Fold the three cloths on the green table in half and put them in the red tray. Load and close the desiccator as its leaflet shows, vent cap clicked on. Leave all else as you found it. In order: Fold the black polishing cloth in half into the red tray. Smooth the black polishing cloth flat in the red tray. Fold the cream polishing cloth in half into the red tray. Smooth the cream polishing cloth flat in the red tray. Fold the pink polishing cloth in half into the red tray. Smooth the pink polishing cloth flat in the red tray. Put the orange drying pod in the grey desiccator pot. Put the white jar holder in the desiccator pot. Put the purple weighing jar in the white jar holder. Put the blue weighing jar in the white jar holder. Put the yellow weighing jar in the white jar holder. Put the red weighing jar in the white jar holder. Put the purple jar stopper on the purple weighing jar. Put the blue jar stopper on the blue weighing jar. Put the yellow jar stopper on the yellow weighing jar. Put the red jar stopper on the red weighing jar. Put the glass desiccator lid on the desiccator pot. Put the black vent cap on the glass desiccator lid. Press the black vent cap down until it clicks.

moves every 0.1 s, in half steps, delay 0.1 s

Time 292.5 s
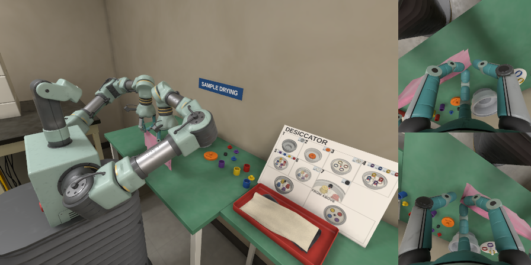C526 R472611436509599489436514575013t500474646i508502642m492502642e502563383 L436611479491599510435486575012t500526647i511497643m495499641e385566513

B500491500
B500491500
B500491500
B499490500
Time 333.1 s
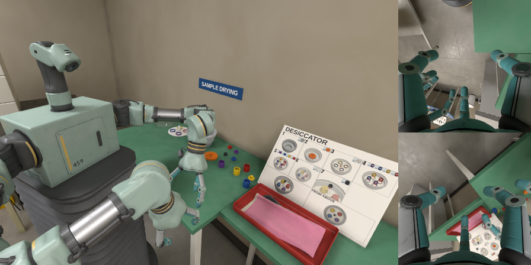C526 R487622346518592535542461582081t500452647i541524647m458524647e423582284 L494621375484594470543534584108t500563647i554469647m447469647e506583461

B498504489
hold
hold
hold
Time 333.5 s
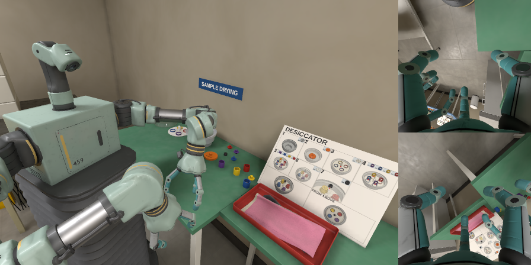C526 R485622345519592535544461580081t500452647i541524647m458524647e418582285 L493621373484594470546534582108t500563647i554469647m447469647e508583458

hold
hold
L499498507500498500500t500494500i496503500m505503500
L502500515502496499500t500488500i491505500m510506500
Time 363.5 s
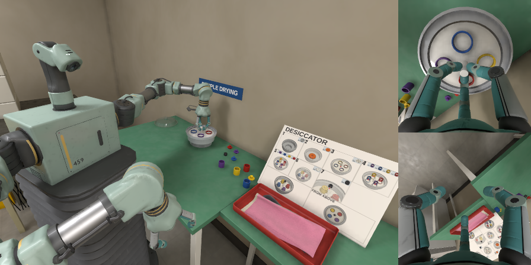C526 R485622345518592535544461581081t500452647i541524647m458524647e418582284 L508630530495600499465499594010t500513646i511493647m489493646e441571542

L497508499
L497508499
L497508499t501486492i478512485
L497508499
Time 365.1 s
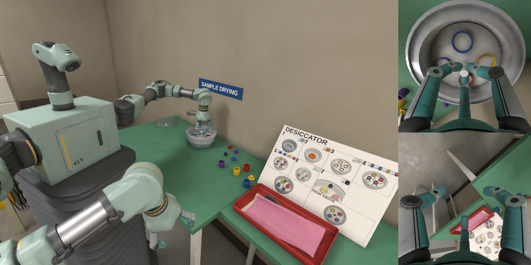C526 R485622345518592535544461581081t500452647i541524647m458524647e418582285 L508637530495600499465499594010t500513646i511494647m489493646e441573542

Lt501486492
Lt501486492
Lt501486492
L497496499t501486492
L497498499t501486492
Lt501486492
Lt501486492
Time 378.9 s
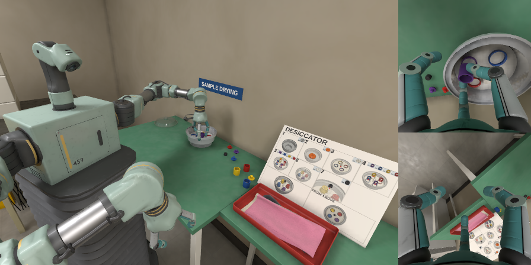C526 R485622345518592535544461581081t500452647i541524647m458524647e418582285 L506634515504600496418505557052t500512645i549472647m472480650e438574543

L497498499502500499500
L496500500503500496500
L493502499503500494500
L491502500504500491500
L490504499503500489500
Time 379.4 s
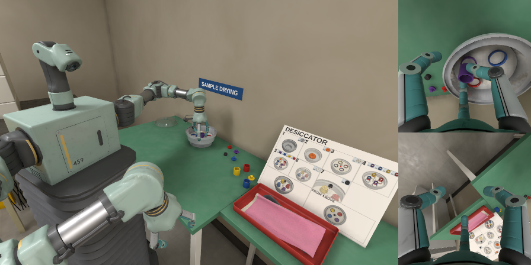C526 R485622345518592535544461581081t500452647i541524647m458524647e418582285 L506634515506600498418507557052t500512645i549472647m472480650e437574543

L491504500503500489500
L493504499503500489500
L493504499503500489500
L493506499505500488500
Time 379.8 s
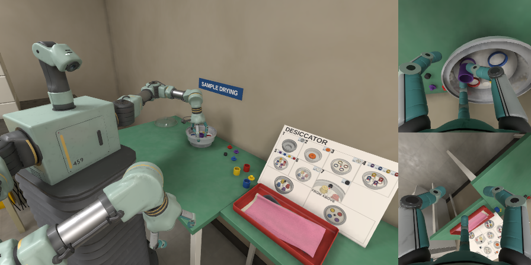C526 R485622345518592535544461581081t500452647i541524647m458524647e418582285 L505636515513599500418511557052t500512645i549472647m472480650e433575544

L491506500503500489500
L492504502504500491500
L494500501
hold
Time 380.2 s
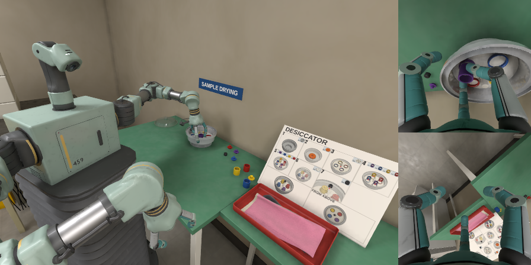C526 R485622345518592535544461581081t500452647i541524647m458524647e418582285 L504637516519598502419515557052t500512645i549472647m472480650e429576544

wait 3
L497498499
hold
L497500502
hold
L497500502
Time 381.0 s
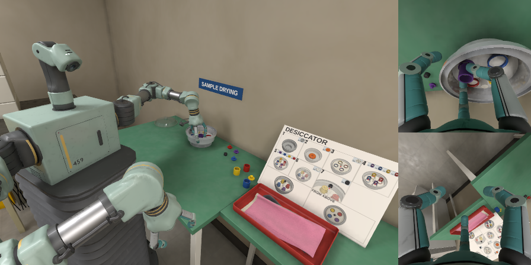C526 R485622345518592535544461581081t500452647i541524647m458524647e418582285 L504637516519598502419515557052t500512645i549472647m472480650e429576544

L496502500
L497502499
L497502499
L497502499
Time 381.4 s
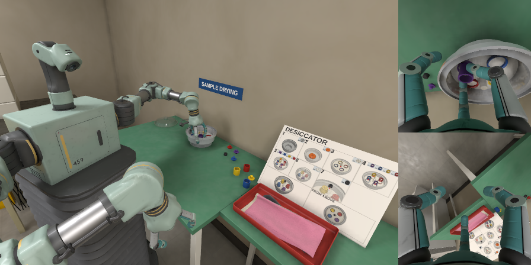C526 R485622345518592535544461581081t500452647i541524647m458524647e418582285 L504638516519598502419515557052t500512645i549472647m472480650e428576544

L497504499
L497504499
L497504499
L497496499
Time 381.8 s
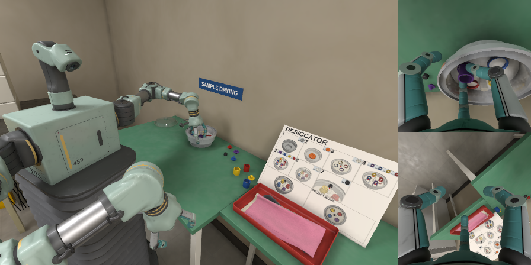C526 R485622345518592535544461581081t500452647i541524647m458524647e418582285 L504639516520598502419515557052t500511645i549472647m472480650e428576544

hold
hold
hold
hold
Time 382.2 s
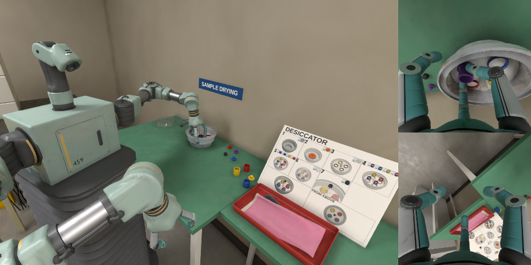C526 R485622345518592535544461581081t500452647i541524647m458524647e418582285 L504639516519598502419515557052t500511645i549472647m472480650e428576544

hold
Lt500504499m495497500
hold
Lm495497500
Lt500504499m496498500
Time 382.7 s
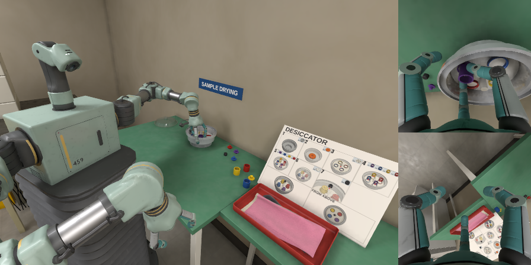C526 R485622345518592535544461581081t500452647i541524647m458524647e418582285 L504639516519598502419515557056t500514644i549472647m469478650e428576544

Lt500505500m497500499
Lt500507501m496500499
Lt500509502m496500499
Lt500509502m497500499
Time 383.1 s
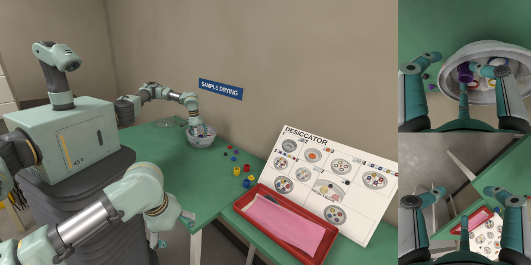C526 R485622345518592535544461581081t500452647i541524647m458524647e418582285 L504639516519598502419515557062t500519644i549472647m465477650e428576544

Lt500509502
Lt500509502m499501499
Lt500508501m500501499
hold
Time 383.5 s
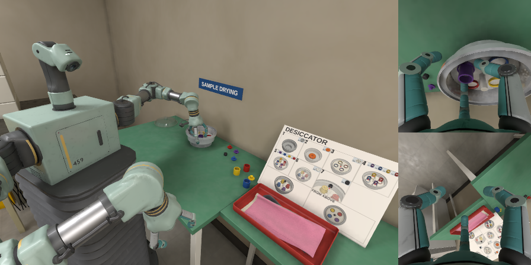C526 R485622345518592535544461581081t500452647i541524647m458524647e418582285 L504639516519598502419515557071t500530646i549472647m462477649e428576544

Lm501501499
Lm501501499
L497494499m501501499
L497492499m501501499
L497486499
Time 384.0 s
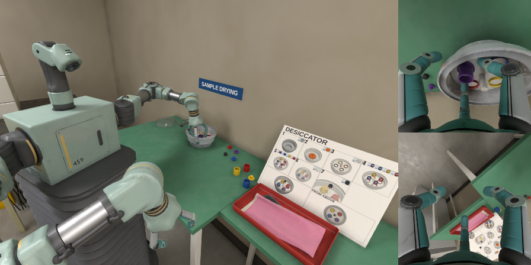C526 R485622345518592535544461581081t500452647i541524647m458524647e418582285 L504639516519598502419515557073t500535647i549472647m463479647e428576544

L497482499
L497474499
L497470499
L497464499
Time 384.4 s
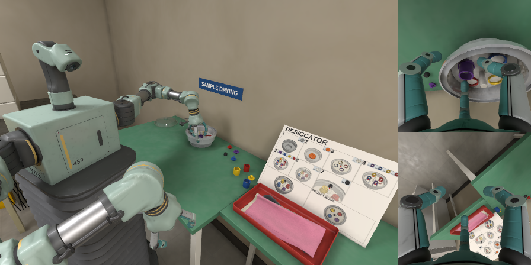C526 R485622345518592535544461581081t500452647i541524647m458524647e418582285 L504637516519598502419515557072t500535647i549472647m464480647e428576544

L496462497501502502500
L498456497501506506500
L501452493501510511500
L506452485502516512500
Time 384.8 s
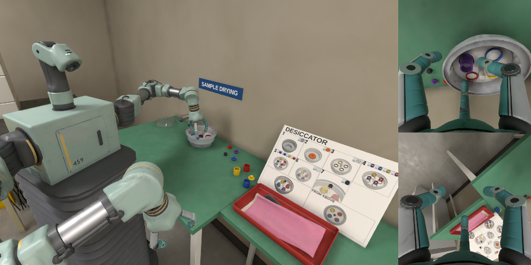C526 R485622345518592535544461581081t500452647i541524647m458524647e418582285 L504630516518598502420514558072t500535647i549472647m464480647e429573544

L510458476502520512500
L518470462503528510500
L525484454503536505500
L530494447502542503500
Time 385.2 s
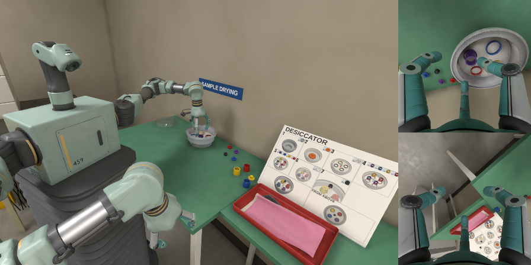C526 R485622345518592535544461581081t500452647i541524647m458524647e418582285 L506623512511599502426507567072t500535647i549472647m464480647e436570543

L534500442501542502500
L536502441501542502500
L537502438503542501500
L535502439503544501500
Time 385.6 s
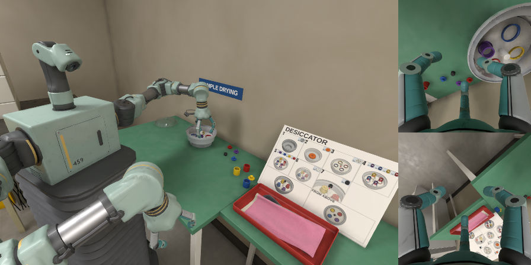C526 R485622345518592535544461581081t500452647i541524647m458524647e418582285 L512623502510600500446505584072t500535647i549472647m464480647e446571540

L537502438503542501500
L536502441501542502500
L536502441501542502500
L536500441503542501500
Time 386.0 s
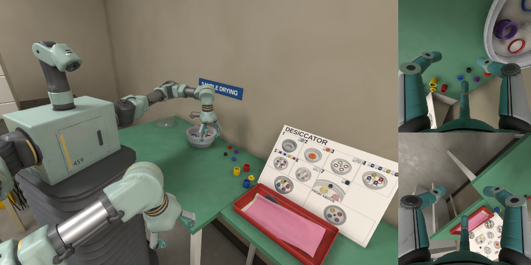C526 R485622345518592535544461581081t500452647i541524647m458524647e418582285 L518624491508600499470503595072t500535647i549472647m464480647e458573535

L537502438503542501500
L537502438503542501500
L537502438501544502500
L535500439503544501500
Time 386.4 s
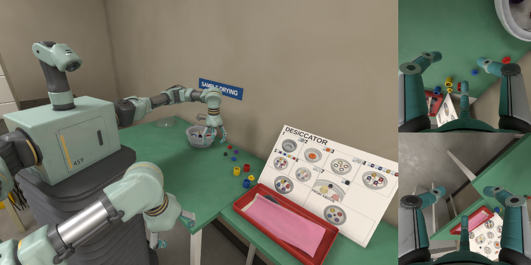C526 R485622345518592535544461581081t500452647i541524647m458524647e418582285 L525625481507600499496502600072t500535647i549472647m464480647e470578528

L535500439503542501500
L535502439503542501500e560510448
L535502439502542503500
L538502440503542501500
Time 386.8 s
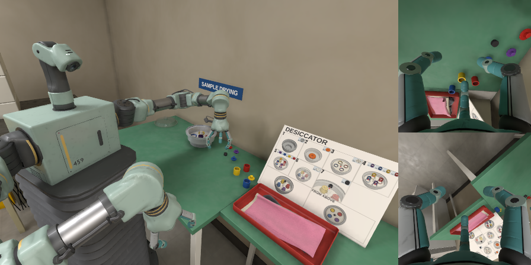C526 R485622345518592535544461581081t500452647i541524647m458524647e418582284 L532626470505600498522500597072t500535647i549472647m464480647e480582520

L535502439503542501500
L535502439503542501500
L535500439501542502500
L536500441501542502500
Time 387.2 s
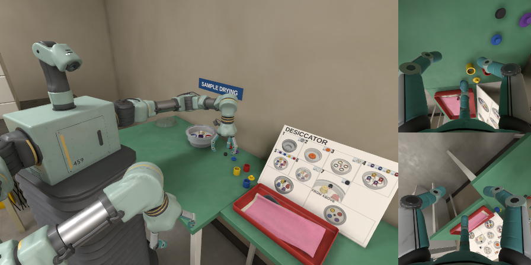C526 R485622345518592535544461581081t500452647i541524647m458524647e418582284 L539627459504600499547499588072t500535647i549472647m464480647e489582510

L536500441501544502500
L535502439503544501500
L535502439503542501500
L535504439503542501500
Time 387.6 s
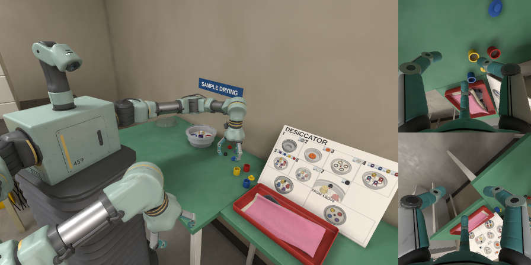C526 R485622345518592535544461581081t500452647i541524647m458524647e418582284 L545627448501600499569500572072t500535647i549472647m464480647e496582499

L533508445503542501500
L529516449502538499500
L525522459500532500500
L520526466500526500500
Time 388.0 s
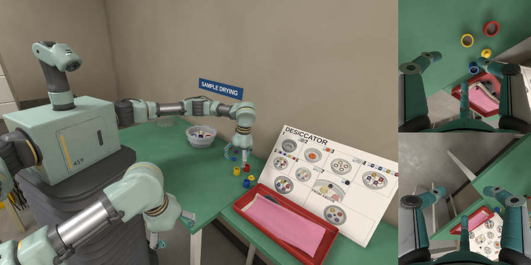C526 R485622345518592535544461581081t500452647i541524647m458524647e418582284 L552629438501600500585499552072t500535647i549472647m464480647e502581488

L517530472500524500500
L513532474499522498500
L513532474499522498500
L512528477499518498500
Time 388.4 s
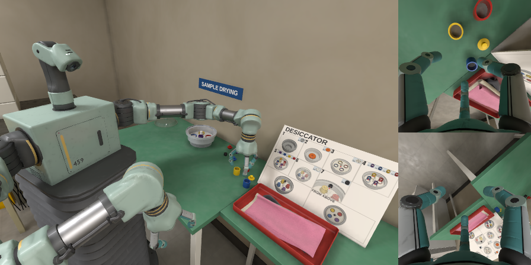C526 R485622345518592535544461581081t500452647i541524647m458524647e418582285 L555635432500600500592500538072t500535647i549472647m464480647e504583481

L508522482502516499500
L505516488502510499500
L502508492500506500500
L500502496
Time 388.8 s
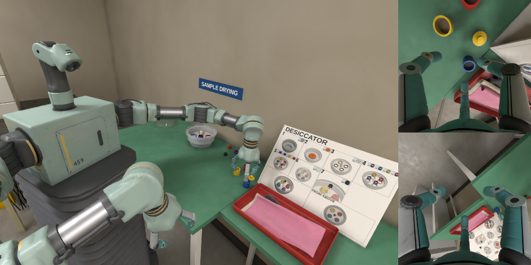C526 R485622345518592535544461581081t500452647i541524647m458524647e418582285 L558640429501600501596499528072t500535647i549472647m464480647e505585477

L496498497500502500500
hold
L497496499
hold
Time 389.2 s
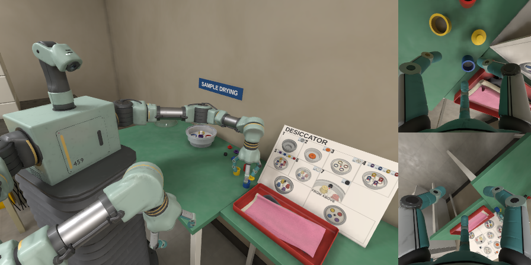C526 R485622345518592535544461581081t500452647i541524647m458524647e418582285 L558641428500600500596500527072t500535647i549472647m464480647e505586476

hold
L496498500
L496500500
L496506500
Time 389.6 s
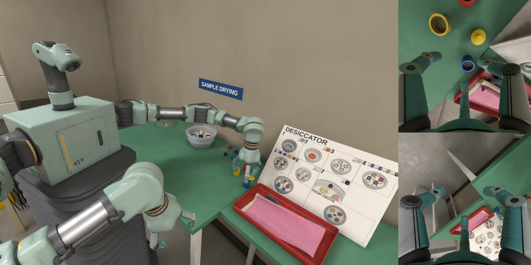C526 R485622345518592535544461581081t500452647i541524647m458524647e418582285 L558641428500600501596500527072t500535647i549472647m464480647e506585476

L497510499
L497514499
L497516499
L496516500
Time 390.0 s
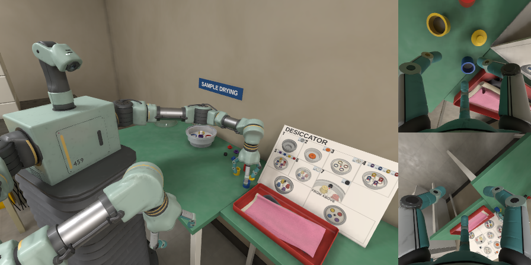C526 R485622345518592535544461581081t500452647i541524647m458524647e418582285 L558643428500600501596500527072t500535647i549472647m464480647e505587476

L496514500
L495514498
L496512500
L496510497
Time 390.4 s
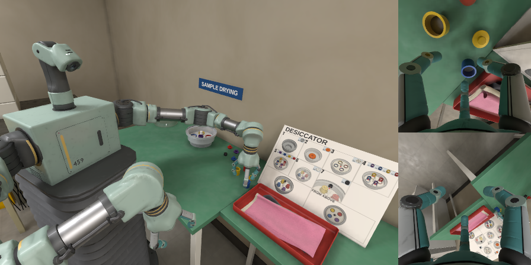C526 R485622345518592535544461581081t500452647i541524647m458524647e418582285 L558647429500600501596500527072t500535647i549472647m464480647e505588476

L497506499
hold
hold
hold
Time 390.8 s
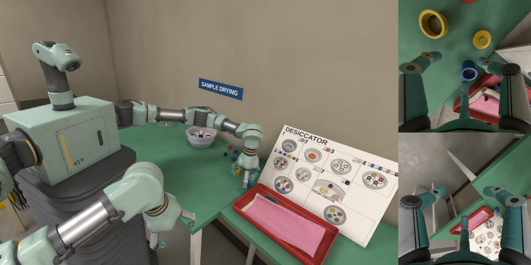C526 R485622345518592535544461581081t500452647i541524647m458524647e418582285 L558648428500600501596500527072t500535647i549472647m464480647e505590476

Lt500494501m505502500
Lt500495501m503501501
Lt500494500m503501501
Lt500493499m503502501
Lt500493499m503502501
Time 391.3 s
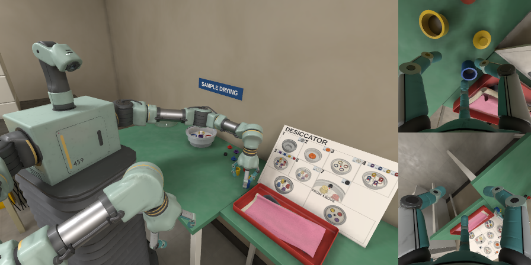C526 R485622345518592535544461581081t500452647i541524647m458524647e418582285 L558648428500600501596500527066t500530647i549472647m467481648e505590476

Lt500494500m503502501
Lt500497500m503502501
Lm503502501
Lm503502501
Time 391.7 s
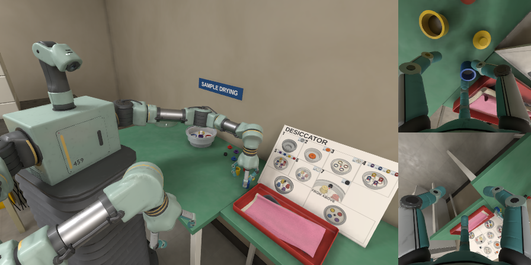C526 R485622345518592535544461581081t500452647i541524647m458524647e418582285 L558648428500600501596500527059t500523647i549472647m471483649e505590476

Lm504502501
Lm504503500
Lm505503499
Lm506503499
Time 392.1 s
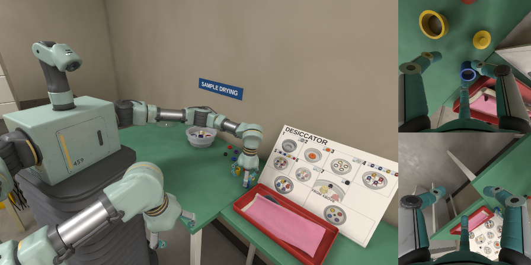C526 R485622345518592535544461581081t500452647i541524647m458524647e418582285 L558648428500600501596500527056t500523647i549472647m474485650e505590476

Lm506503499
Lt500499500m506504499
Lt500498499
Lt500496499
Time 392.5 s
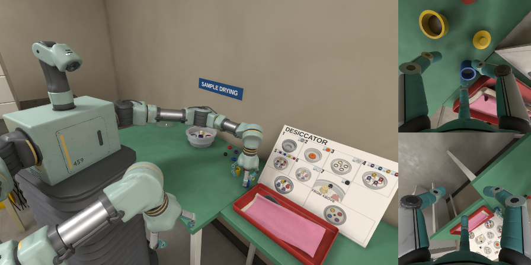C526 R485622345518592535544461581081t500452647i541524647m458524647e418582285 L558648428500600501596500527055t500524647i549472647m478486649e505590476

Lt500495498
Lt500494498
hold
hold
